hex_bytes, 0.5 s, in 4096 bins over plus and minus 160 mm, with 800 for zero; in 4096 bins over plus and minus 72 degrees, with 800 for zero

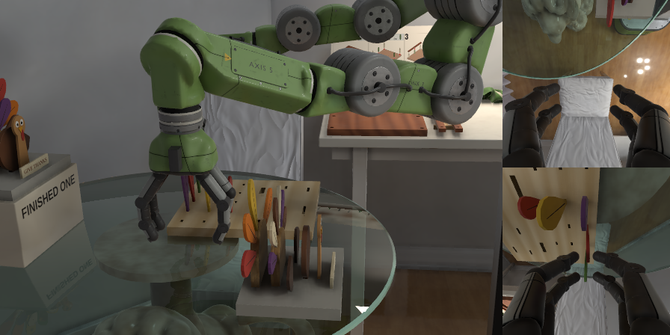R -177 472 1597, 12 94 32, -99 8 14, 19, tips 18 -18 147, 18 18 147, -18 18 147, -18 -18 147. L -105 392 888, 0 100 0, 99 0 -15, 79, tips 18 48 147, 18 -47 147, -18 -47 147, -18 47 147. Base. Camera 651, -1 32 95, 100 3 0

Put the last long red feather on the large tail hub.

8A28249C37F7801812D848008008008008008008008008008008008008008008008008008005E1800800800800800800800800800800800800800800800
